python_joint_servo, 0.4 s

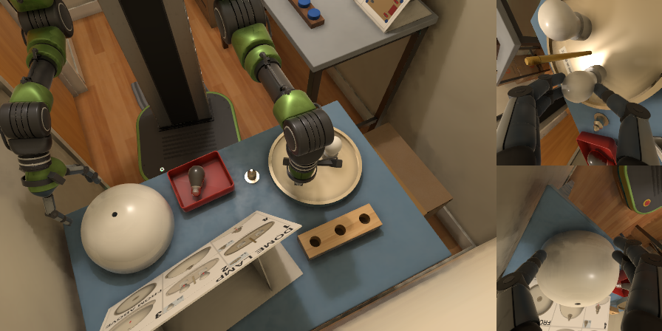R joints 0 -5 107 -11 -61 -143, 521 -213 82, 13 20 -97, -86 51 -1, 99, tips 0 -59 146, 12 58 147, -12 58 147. L joints 11 23 73 3 -92 150, 532 344 85, -54 19 -82, 77 -28 -57, 39, tips 0 29 144, 12 -28 146, -12 -27 146. Torso joints 659. Base. Camera 933 168 868, -46 5 -89, 20 98 -5
right.servo_j([0.001, -0.083, 1.868, -0.200, -1.069, -2.493])
right.gripper.move(0.099)
right.move_thumb(0.000, -0.059, 0.146)
right.move_index(0.012, 0.058, 0.147)
right.move_middle(-0.012, 0.058, 0.147)
left.servo_j([0.192, 0.400, 1.281, 0.048, -1.603, 2.610])
left.gripper.move(0.039)
left.move_thumb(0.000, 0.029, 0.144)
left.move_index(0.012, -0.028, 0.146)
left.move_middle(-0.012, -0.027, 0.146)
torso.move(0.659)
base.move(0.000, 0.000, 0.000)

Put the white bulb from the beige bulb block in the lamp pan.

right.servo_j([0.001, -0.085, 1.870, -0.200, -1.069, -2.493])
left.servo_j([0.130, 0.299, 1.428, 0.084, -1.687, 2.042])
left.gripper.move(0.024)
left.move_thumb(0.000, 0.001, 0.135)
left.move_index(0.012, -0.006, 0.139)
left.move_middle(-0.012, -0.007, 0.140)
base.move(0.000, 0.000, 0.001)
